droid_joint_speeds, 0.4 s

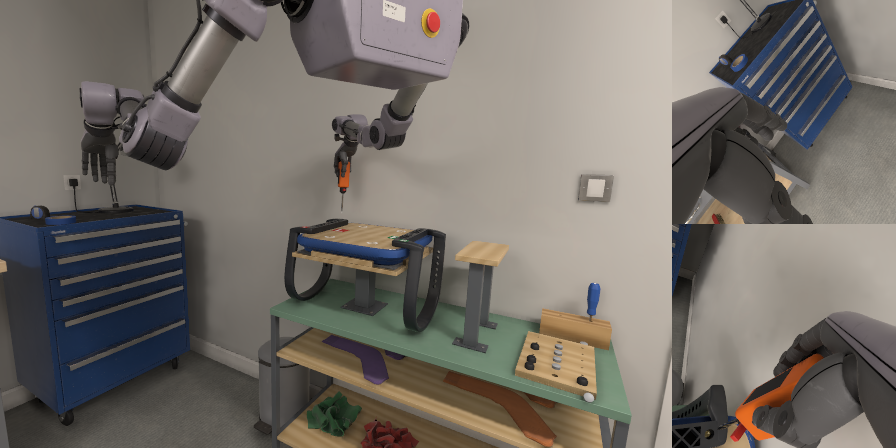R joints 44 13 60 6 -67 2, 696 -420 1209, 0 -5 -100, 99 -16 1, 34, tips 24 24 124, 23 74 126, 5 71 125, -13 68 121, -32 66 109. L joints 24 24 90 24 -77 0, 592 424 1201, 0 0 -100, -100 0 0, 96, tips 15 12 123, 26 -105 124, 5 -106 125, -16 -106 122, -40 -102 103. Torso joints 748. Base. Camera -578 481 1263, 81 -56 -17, -56 -83 2

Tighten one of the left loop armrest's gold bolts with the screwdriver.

[-0.02, -0.01, -0.06, -0.02, 0.10, 0.03, 0.81, 0.000, 0.000, 0.000, 0.000, 0.000, 0.000, 0.000, 0.000, 0.000, 0.000, 0.000, 0.000, 0.000, 0.000, 0.000, 0.00, 0.00, 0.00, 0.00, 0.00, 0.00, 0.00, 0.000, 0.000, 0.000, 0.000, 0.000, 0.000, 0.000, 0.000, 0.000, 0.000, 0.000, 0.000, 0.000, 0.000, 0.000, 0.000, 0.000, 0.000, 0.000]
